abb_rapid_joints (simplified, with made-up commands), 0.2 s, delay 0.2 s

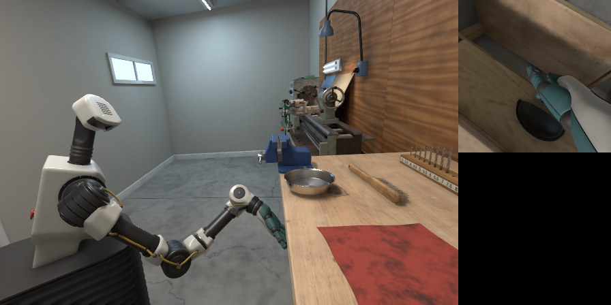R joints 53 9 84 -48 -81 -132, 645 -477 765, 47 -86 20, -2 -24 -97, 0, tips 64 96 80, 23 80 105, 4 84 111, -13 79 106, -31 68 91. Torso joints 81. Camera 136 -892 1203, 53 80 -26, 81 -57 -10
MoveAbsJ [53.4,8.9,83.5,-48.4,-80.7,-132.1], v10, fine, tool0;
g_MoveTo 0.0;
Set_thumb [64.3,95.8,79.7];
Set_index [23.0,80.4,104.8];
Set_middle [4.5,83.8,111.2];
Set_ring [-13.4,78.6,105.9];
Set_little [-31.2,68.4,90.8];
Set_torso [81.5];

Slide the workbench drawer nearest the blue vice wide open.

MoveAbsJ [53.9,9.2,82.2,-48.1,-80.1,-131.5], v30, fine, tool0;
Set_thumb [64.7,95.4,79.8];
Set_index [23.2,80.4,105.0];
Set_middle [4.5,83.7,111.2];
Set_ring [-13.4,78.5,105.8];
Set_little [-31.2,68.4,90.7];
